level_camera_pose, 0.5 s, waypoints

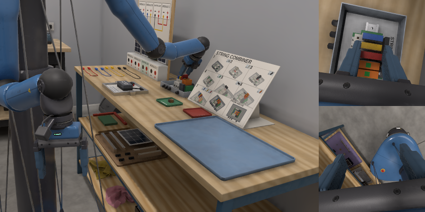R -211 419 674, 9 99 -8, -99 8 -11, 94. L 173 364 1709, -29 82 49, 86 0 51, 39. Base. Camera 472, 2 32 95, 100 -8 0
R447605419509599492401508489094 L543591677471582549586500551039 B500500500

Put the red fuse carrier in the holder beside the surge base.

L543593677471582549586500551028
